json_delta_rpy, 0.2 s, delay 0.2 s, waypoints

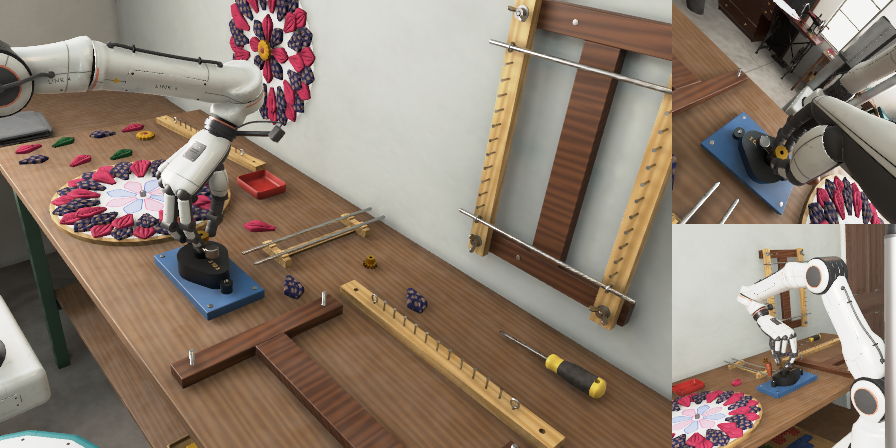R 508 -96 904, 1 2 -100, -98 -17 -2, 20, tips 21 42 176, 34 82 178, 8 84 177, -14 58 81, -31 59 73. Base. Camera 39 -1012 1524, 58 64 -50, 76 -64 5

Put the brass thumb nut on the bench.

{"arm": {"position": {"x": -0.6, "y": 0.3, "z": 0.6}, "rotation": {"roll": -0.4, "pitch": 0.3, "yaw": 10.3}, "grip": 0.04, "thumb": {"thumb_x": 1.9, "thumb_y": 19.5, "thumb_z": -5.7}, "index": {"index_x": -2.0, "index_y": -9.4, "index_z": -3.0}, "middle": {"middle_x": 0.1, "middle_y": -7.4, "middle_z": -3.2}, "ring": {"ring_x": -0.3, "ring_y": 2.4, "ring_z": -1.2}, "little": {"little_x": 0.6, "little_y": -0.1, "little_z": -0.2}}}
